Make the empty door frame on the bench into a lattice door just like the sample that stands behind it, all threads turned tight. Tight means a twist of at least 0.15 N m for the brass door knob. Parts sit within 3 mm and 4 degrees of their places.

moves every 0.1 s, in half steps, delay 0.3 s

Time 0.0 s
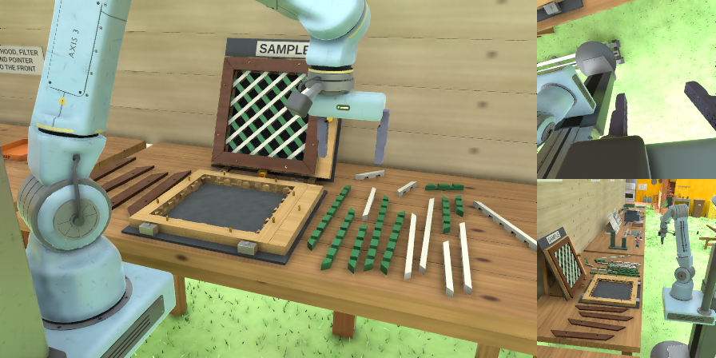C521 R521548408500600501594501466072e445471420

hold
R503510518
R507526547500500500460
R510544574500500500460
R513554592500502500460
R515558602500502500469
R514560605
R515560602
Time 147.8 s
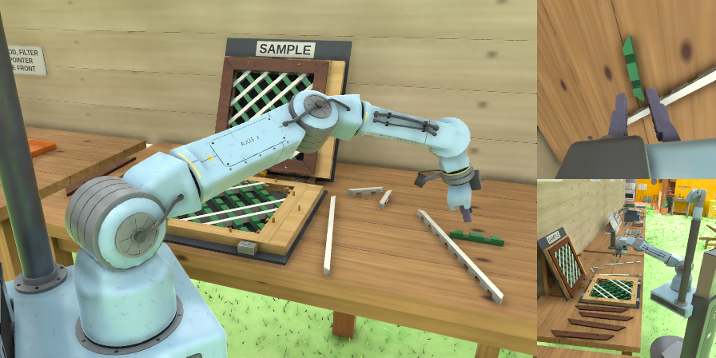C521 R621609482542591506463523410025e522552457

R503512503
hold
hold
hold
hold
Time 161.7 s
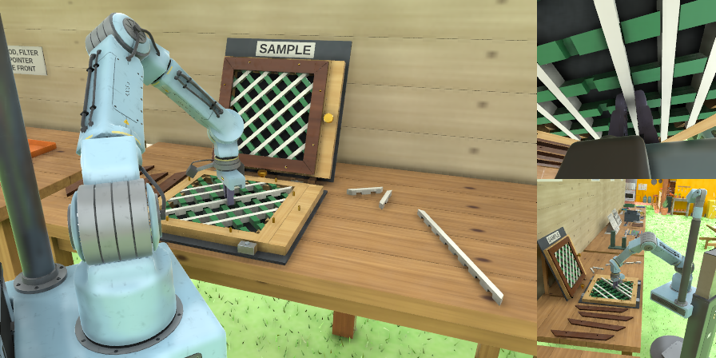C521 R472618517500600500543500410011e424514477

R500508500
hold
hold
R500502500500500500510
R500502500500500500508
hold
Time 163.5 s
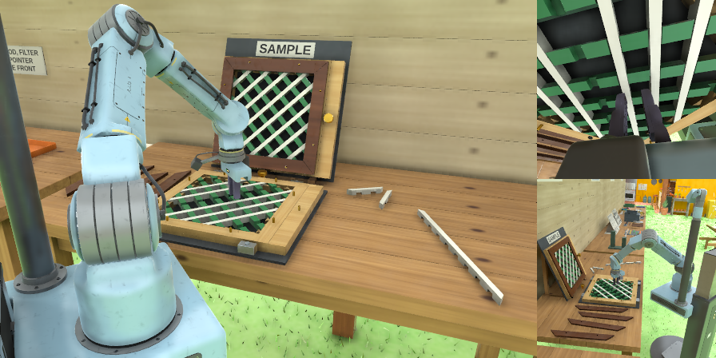C521 R477612515500600500548500412019e428509475

R618498456500470500500e598498491
R616500457500470500500
R618500456500468500500
R618500456500468500500
R618500454499470498500
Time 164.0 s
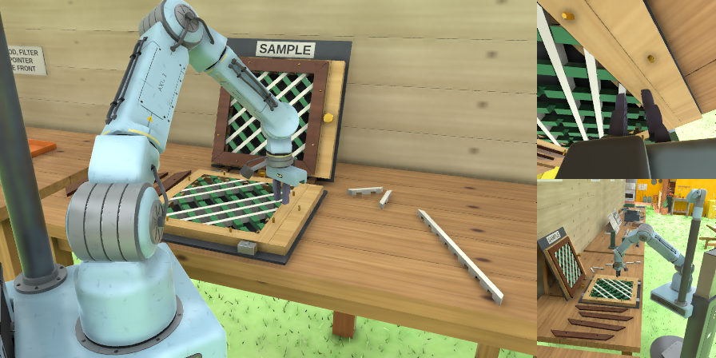C521 R509611503500600500571500430019e454507474

R618500454499470498500e588518478
R618500456500470500500e589524475
R616500457500470500500e590528471
R618498456500468500500e589530464
R618500456500468500500e588538462
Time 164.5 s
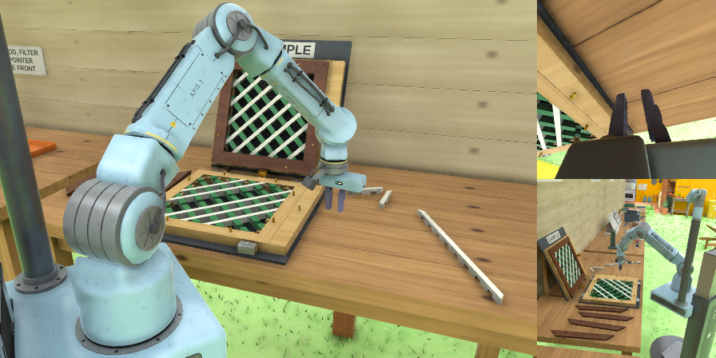C521 R541611491500600500589500454019e481509469

R618500454502470499500
R618500454501470497500
R618500456499470498500
R613504459500470500500
R605508460500472500500
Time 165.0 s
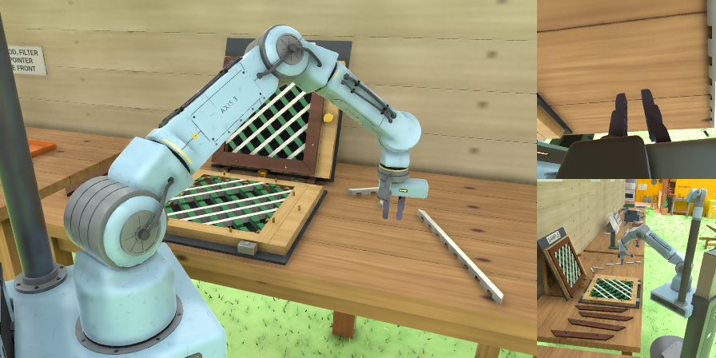C521 R572611479499600500598501481019e505519459

R580514468502480499500
R546526485502490499500
R516526497
R503516501499498498500
R500506500
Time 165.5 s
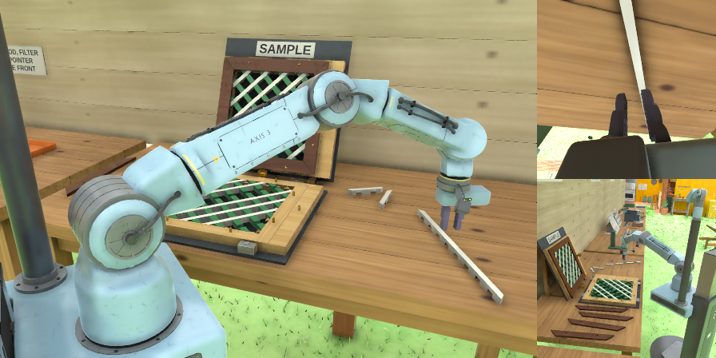C521 R601613468500600500600501507019e526537446

hold
hold
hold
hold
R499516498
